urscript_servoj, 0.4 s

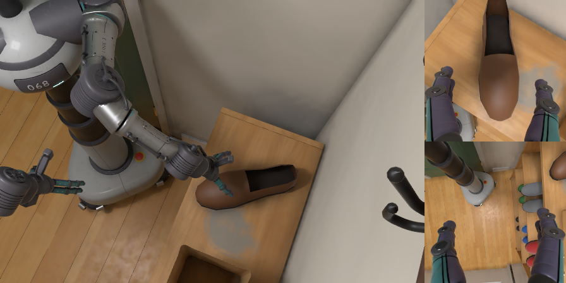R joints 135 4 39 62 -6 -88 -14, 354 -31 295, -27 29 -92, 72 69 0, 83, tips 0 -50 96, 8 49 97, -8 49 97. L joints 110 -23 -47 75 29 -38 146, 444 309 136, 17 55 -82, 95 -30 -1, 83, tips 0 50 96, 8 -49 97, -8 -49 97. Torso joints 403. Camera 671 162 1148, -30 14 -95, 40 92 1
servoj([2.3561, 0.0716, 0.6764, 1.0862, -0.1114, -1.5295, -0.2500]) # right
rq_move(0) # right
set_thumb([0.000, -0.050, 0.096]) # right
set_index([0.008, 0.049, 0.097]) # right
set_middle([-0.008, 0.049, 0.097]) # right
servoj([1.9121, -0.4049, -0.8241, 1.3090, 0.4994, -0.6669, 2.5398]) # left
rq_move(0) # left
set_thumb([0.000, 0.050, 0.096]) # left
set_index([0.008, -0.049, 0.097]) # left
set_middle([-0.008, -0.049, 0.097]) # left
set_torso([0.403])

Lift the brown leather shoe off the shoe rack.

servoj([2.3540, 0.0935, 0.6671, 1.0815, -0.0915, -1.5328, -0.2207]) # right
servoj([1.7843, -0.3864, -0.9263, 1.1168, 0.4562, -0.8006, 2.7529]) # left
